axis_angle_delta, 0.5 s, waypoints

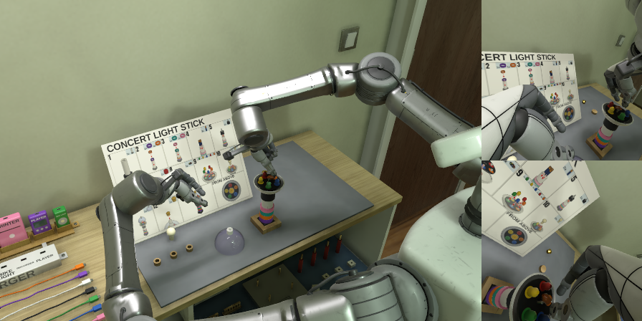R 615 -15 209, -32 -37 -87, 87 -47 -12, 5, tips 16 35 134, 17 66 135, 7 47 80, -11 43 71. L 622 218 215, -29 -64 -71, -91 41 0, 12, tips 15 -31 134, 16 -71 136, 7 -47 80, -11 -43 72. Base. Camera -137 686 986, 64 -50 -59, -60 -80 3

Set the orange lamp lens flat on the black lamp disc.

right position: 0.2 0.0 -1.5; rotation: -0.05 -0.83 0.55 1.8; gripper: 0.5; thumb: -0.1 0.0 0.0; index: 0.0 0.0 0.0; middle: 0.0 0.0 0.0; ring: 0.0 0.0 0.0
left position: 0.0 0.0 0.0; gripper: 1.2; thumb: 0.0 0.0 0.0; index: 0.0 0.0 0.0; middle: 0.0 0.0 0.0; ring: 0.0 0.0 -0.1
base: 0.0 0.0 0.0
